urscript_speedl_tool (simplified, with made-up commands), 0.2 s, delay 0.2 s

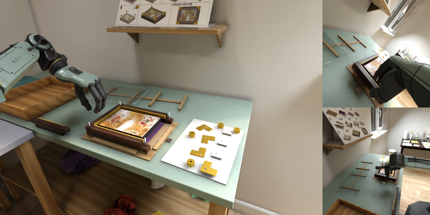R -262 324 654, 11 99 -2, 98 -11 -15, 26, tips 19 34 149, 27 79 150, 5 79 151, -16 80 146. Base. Camera 411, -2 46 89, 100 3 0

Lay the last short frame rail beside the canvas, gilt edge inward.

speedl(in_tool([-0.004, -0.139, -0.012, 0.11, 0.08, -1.01]), a=5)
rq_move(197)
set_thumb([0.000, 0.000, 0.000])
set_index([0.000, 0.000, 0.000])
set_middle([0.000, 0.000, 0.000])
set_ring([0.000, 0.000, 0.000])
set_base([0.000, 0.000, 0.00])
